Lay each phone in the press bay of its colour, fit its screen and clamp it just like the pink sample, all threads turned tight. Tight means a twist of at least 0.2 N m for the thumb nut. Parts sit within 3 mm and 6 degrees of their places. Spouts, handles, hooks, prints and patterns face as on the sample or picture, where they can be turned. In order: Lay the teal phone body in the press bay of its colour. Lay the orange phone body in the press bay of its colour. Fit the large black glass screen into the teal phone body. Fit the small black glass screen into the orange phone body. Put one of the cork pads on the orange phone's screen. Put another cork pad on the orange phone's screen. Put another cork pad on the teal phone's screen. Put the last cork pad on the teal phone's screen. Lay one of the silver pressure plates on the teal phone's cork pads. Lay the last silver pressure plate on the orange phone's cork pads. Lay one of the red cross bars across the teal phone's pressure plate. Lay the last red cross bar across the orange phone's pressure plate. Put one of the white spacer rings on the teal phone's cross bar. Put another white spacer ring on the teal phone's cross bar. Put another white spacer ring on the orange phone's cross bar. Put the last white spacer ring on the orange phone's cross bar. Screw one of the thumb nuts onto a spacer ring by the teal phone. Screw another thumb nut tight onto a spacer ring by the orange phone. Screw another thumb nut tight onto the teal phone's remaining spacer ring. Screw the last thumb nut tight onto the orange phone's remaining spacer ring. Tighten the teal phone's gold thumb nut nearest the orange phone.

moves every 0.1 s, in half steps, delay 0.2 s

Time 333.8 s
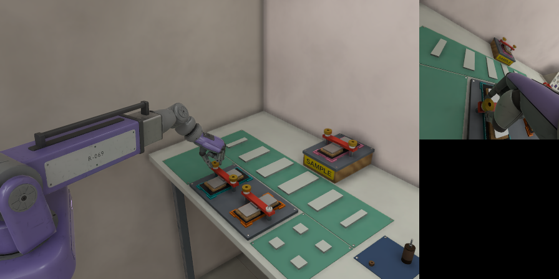C530 R493675516500600501600500500000t504532620i519562622m507533570r492529564l483531556e451621491

R498498494t520534483i503468485
Rt508512497i500489497
Rt500499500i500501500r500499500
Rr500500501
Rt501499500i499501500r500501500
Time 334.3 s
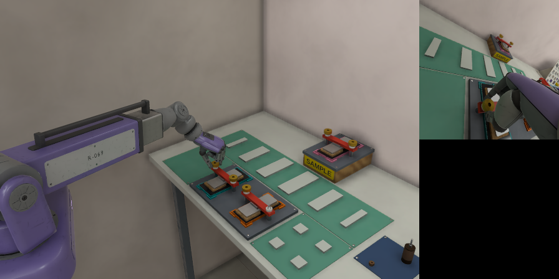C530 R493675516500600501600500498001t503532620i519563622m507533570r492529564l483531556e451621491

R498498497r500500499
Rt500497500i500501500r500500499
Rt504493501i500508501m500500505r500500503l500499504
Rt508490501i498514500m500501510r499500503l500500504
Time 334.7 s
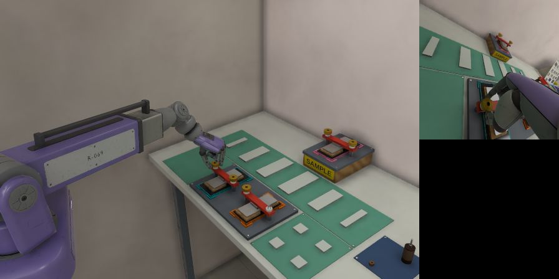C530 R493675515500600500600500497004t503530620i519566623m507533570r493529565l483531557e451621491

Rt509492501i497512500m500502511r499501509l499501507
Rt506496501i497505500m500503510l500500505
Rt504499501i498500500r500501506l500501508
Ri499498500m500501504r500502505l500501507
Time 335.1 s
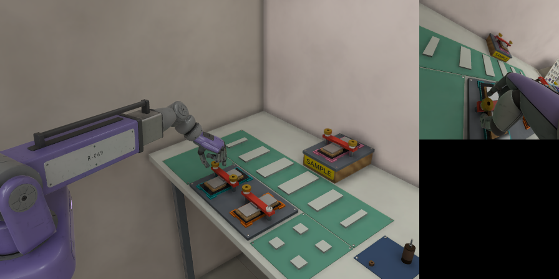C530 R493675515500600500600500497021t512521621i516579623m507534581r492529572l482531562e451621492

Ri500498500r500501503
Ri500498500
Rt501500500i500497500
Rl500500501
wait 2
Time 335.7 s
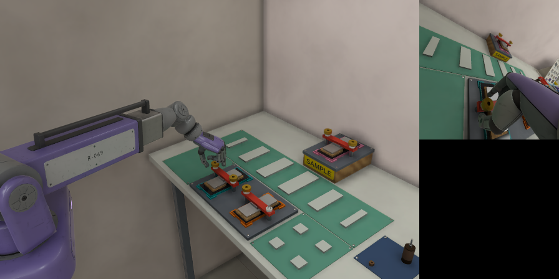C530 R493675515500600500600500497020t515520622i515575623m507536586r492531578l482532570e451621492

R499478503500498500500t500501500i500499500
R498462511500494500500
R492464534500484500500
R488480561500474500500
R481494591500462500500
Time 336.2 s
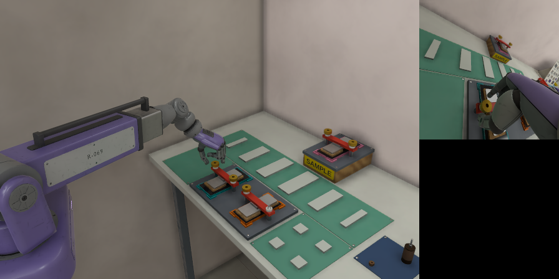C530 R493671516500600500600500499019t515521622i515575623m507536586r492531578l482532570e451618492

R479502613502452499500
R475510622502448499500
R476518624503446501500
R476522619503448501500
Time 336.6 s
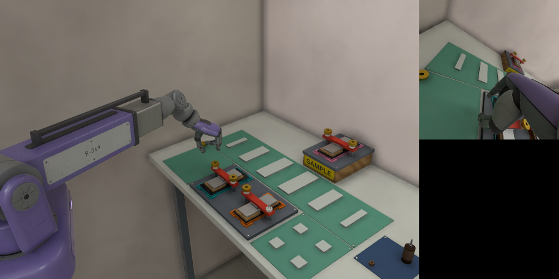C530 R489670534500600499597500524019t515521622i515574623m507536586r492531578l482532570e450617502

R479526610503452501500
R480526593503460501500
R486522569501468502500
R491514544501478502500
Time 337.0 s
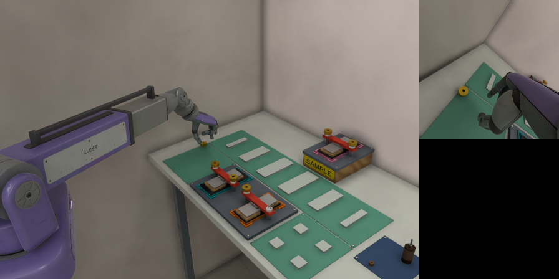C530 R484674559500600499582500557019t515521622i515574623m507536586r492531578l482532570e452621518

R495506525503488501500
R496502512502494499500
R497500507
hold
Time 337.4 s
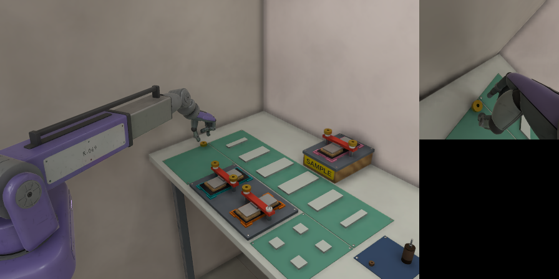C530 R482678570500600499572501570019t515521622i515574623m507536586r492531578l482532570e453624526

hold
hold
R499512498501498502500
R497526499
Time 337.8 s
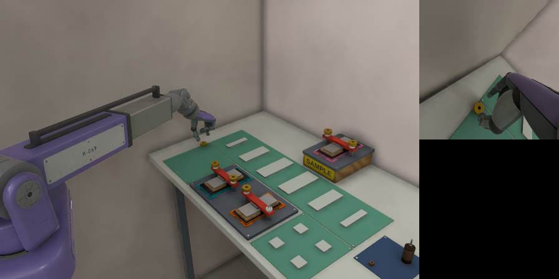C530 R482678571500600500571500571019t515521622i515574623m507536586r492531578l482532570e453624526

R499532498
R499532498t500501500i500497500
R501524497502500499500t500504500i500494500
R499516498t500504500i500494500
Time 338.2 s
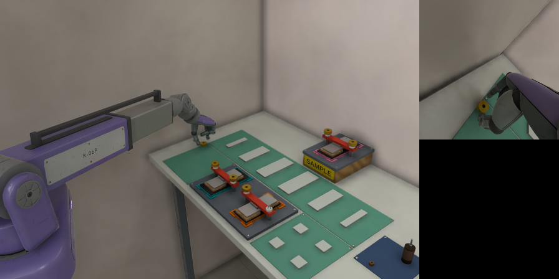C530 R482684571499600500570501571019t515521622i515574623m507536586r492531578l482532570e454628526

R499508498t500504500i500494499
R499502498t500504500i500494499
Rt500504500
Rt500505500i500500501
